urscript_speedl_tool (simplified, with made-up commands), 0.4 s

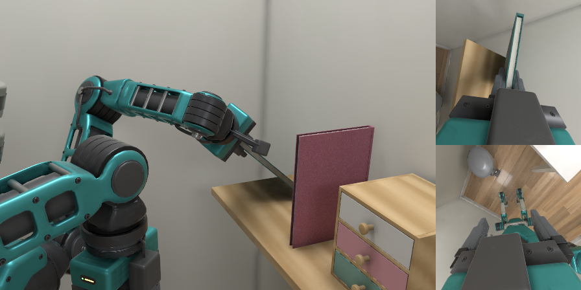R -109 385 425, 0 100 0, -40 0 -91, 94. L 55 315 885, 37 54 76, 63 -74 23, 17. Camera 1522, 0 33 94, 100 0 0

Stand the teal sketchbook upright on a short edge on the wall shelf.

right: speedl(in_tool([0.000, 0.000, 0.000, 0.00, 0.00, 0.00]), a=5)
right: rq_move(0)
left: speedl(in_tool([0.008, 0.014, -0.004, -0.01, -0.11, 0.10]), a=5)
left: rq_move(255)
